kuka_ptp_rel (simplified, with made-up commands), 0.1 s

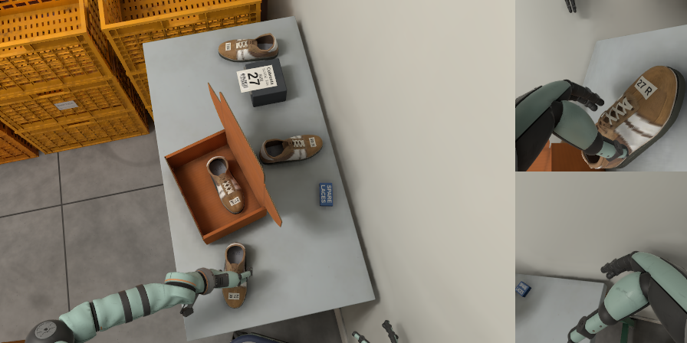R joints -19 15 -21 139 10 -78 138, 353 -172 146, 65 61 -46, 44 -79 -42, 81, tips 13 -10 103, 18 89 104, 3 90 105. L joints 30 67 -62 113 60 -25 -19, 399 202 60, 37 -1 -93, -25 96 -11, 65, tips 13 -3 105, 18 -79 106, 3 -81 105. Torso joints 329. Base. Camera 323 105 1266, 30 9 -95, 27 -96 0

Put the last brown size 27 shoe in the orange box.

L: PTP_REL {A1 0.07, A2 -0.88, A3 -0.56, A4 -1.33, A5 -0.10, A6 0.70, A7 -0.80}
L: GRIP(60.6)
L: SET_middle({middle_x 0.1, middle_y 1.5, middle_z 0.0})
